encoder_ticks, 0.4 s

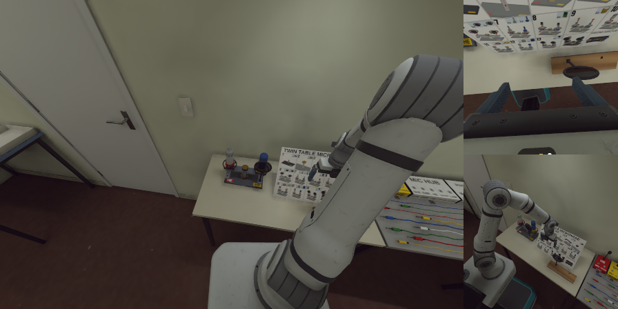R joints 37 22 120 1 38 -27, 416 -262 253, 0 1 -100, -17 -99 -1, 107. Torso joints 597. Base. Camera 4 151 849, 69 0 -72, 1 -100 0
2463,2297,3413,2055,2482,1739,107,597,0,0,2048

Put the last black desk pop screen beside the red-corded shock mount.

2586,2360,3357,2048,2472,1616,107,597,0,0,2048
